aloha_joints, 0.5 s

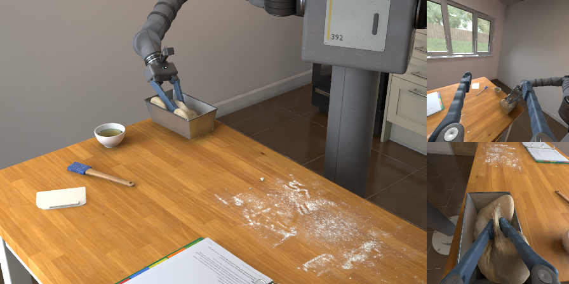R joints 83 114 -110 111 -53 56 -122, 330 -469 60, 45 63 -63, 88 -42 21, 7. L joints 77 35 -37 142 -130 65 22, 355 -53 500, 33 -94 -7, -94 -33 -4, 124. Camera 1916 288 899, -81 -33 -48, -37 93 -1
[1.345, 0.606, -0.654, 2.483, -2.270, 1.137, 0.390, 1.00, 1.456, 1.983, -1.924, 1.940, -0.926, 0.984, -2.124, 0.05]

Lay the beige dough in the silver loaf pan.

[1.346, 0.605, -0.656, 2.482, -2.271, 1.137, 0.390, 1.00, 1.459, 1.970, -1.947, 1.924, -0.914, 0.987, -2.134, 0.26]
